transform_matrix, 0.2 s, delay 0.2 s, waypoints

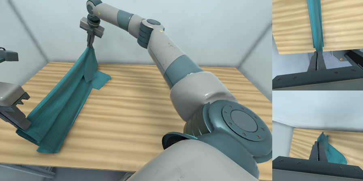R 905 -328 210, 49 16 -85, -62 -63 -47, 4. L 478 96 215, 11 12 -99, -69 -71 -16, 4. Base. Head -42 45. Camera 117 -55 536, 52 -47 -71, -67 -74 0
right matrix: 0.614 -0.615 0.495 0.905 -0.760 -0.630 0.160 -0.328 0.214 -0.474 -0.854 0.210; gripper: 0.004
left matrix: 0.715 -0.691 0.110 0.478 -0.700 -0.705 0.115 0.096 -0.002 -0.159 -0.987 0.215; gripper: 0.004
base: 0.000 0.000 0.000
head: -0.733 0.787

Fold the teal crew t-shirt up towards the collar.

right matrix: 0.593 -0.597 0.540 0.922 -0.773 -0.609 0.177 -0.311 0.223 -0.523 -0.823 0.234; gripper: 0.006
left matrix: 0.715 -0.689 0.114 0.495 -0.699 -0.705 0.124 0.113 -0.005 -0.168 -0.986 0.239; gripper: 0.006
head: -0.730 0.788
